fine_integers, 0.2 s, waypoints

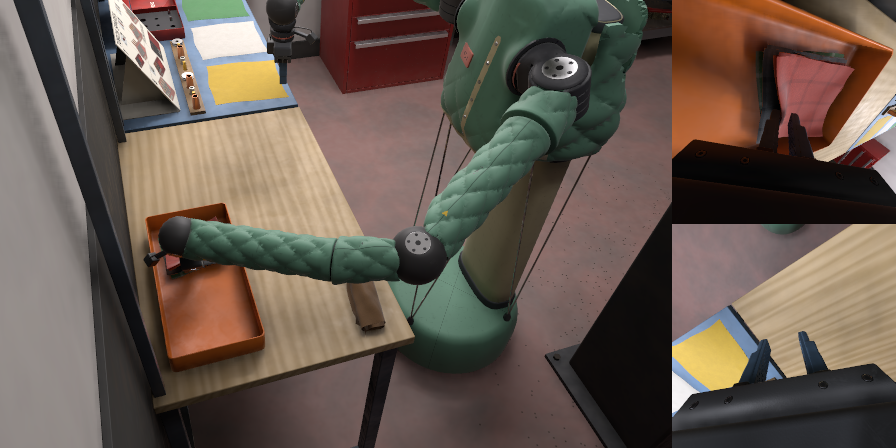R 599 -307 1062, 0 0 -100, 26 96 0, 40. L 948 179 903, -14 -51 -85, 0 -86 51, 14. Base. Camera 967 1176 2011, -25 -65 -72, -95 31 5
59913,-30675,106199,-4173,-31121,24,4020,94811,17894,90340,25997,-480,-1770,1366,0,0,0

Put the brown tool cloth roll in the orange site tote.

59912,-30691,106192,-4173,-31121,17,4020,94843,18706,90701,26396,-452,-1793,1365,4,4,1
